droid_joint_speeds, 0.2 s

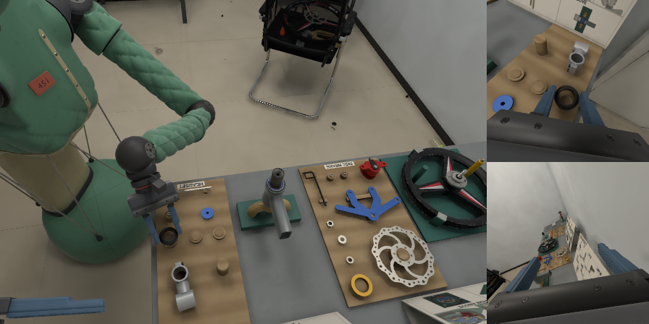R joints 141 -8 111 112 -64 -97 73, 699 -599 448, 91 33 -23, 30 -94 -16, 110. L joints 50 1 -64 116 -154 90 36, 600 -312 52, 48 -54 -69, -74 -67 0, 45. Torso joints 504. Base. Camera 816 -568 772, -10 58 -81, 97 23 5

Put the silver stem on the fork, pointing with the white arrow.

[0.00, 0.00, 0.00, 0.00, 0.00, 0.00, 0.00, 0.00, 0.10, -0.06, 0.08, 0.02, 0.09, 0.12, 0.02, 0.68, -0.001, 0.000, 0.000, 0.00]
